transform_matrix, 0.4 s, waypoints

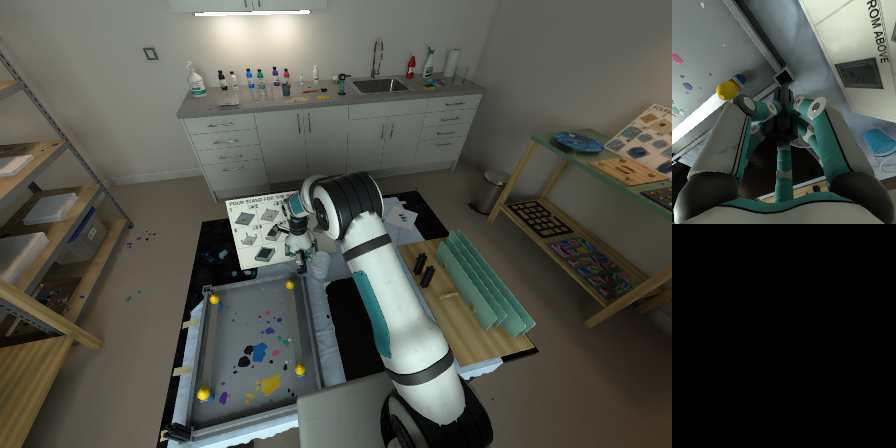R 658 153 132, 0 0 -100, 0 -100 0, 19, tips 0 -19 146, 17 -5 146, 10 14 145, -10 14 145, -16 -5 145. Base. Camera 23 169 914, 70 -16 -70, -23 -97 0
matrix: 1.000 0.003 0.000 0.658 0.003 -1.000 0.000 0.153 0.000 0.000 -1.000 0.132; gripper: 0.019; thumb: 0.000 -0.019 0.146; index: 0.017 -0.005 0.146; middle: 0.010 0.014 0.145; ring: -0.010 0.014 0.145; little: -0.016 -0.005 0.145
base: 0.000 0.000 0.000

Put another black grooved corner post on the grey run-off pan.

matrix: 1.000 -0.006 0.002 0.661 -0.006 -1.000 0.001 0.156 0.002 -0.001 -1.000 0.130; gripper: 0.004; thumb: 0.000 0.007 0.129; index: -0.019 0.004 0.117; middle: -0.001 -0.014 0.124; ring: 0.001 -0.013 0.125; little: 0.016 0.004 0.120
